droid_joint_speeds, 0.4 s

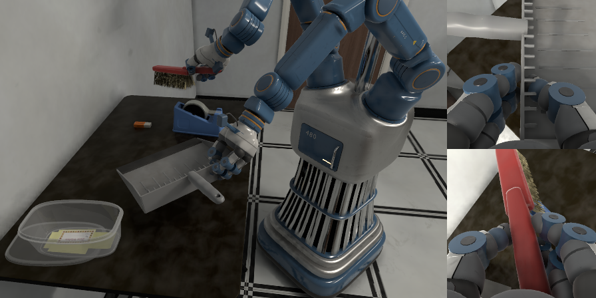R joints -20 30 -7 102 108 -68 65, 531 -247 1000, 30 -67 -68, -90 4 -43, 9, tips 0 -17 114, 15 18 117, -15 11 115. L joints -28 52 -25 88 83 -9 12, 692 73 900, 74 0 -67, -3 -100 -3, 0, tips 0 11 114, 15 -7 118, -15 -9 119. Torso joints 90. Camera 1044 544 1359, -50 -65 -57, -79 61 0

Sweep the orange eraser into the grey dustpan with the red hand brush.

[0.28, -0.10, -0.03, 0.02, -0.38, 0.70, -0.46, 1.00, 0.000, 0.000, 0.000, 0.000, 0.000, 0.000, 0.000, 0.000, 0.000, -0.19, 0.10, 0.15, -0.07, 0.56, -0.63, -0.10, 1.00, 0.000, 0.000, 0.000, 0.000, 0.000, 0.000, 0.000, 0.000, 0.000, 0.000]
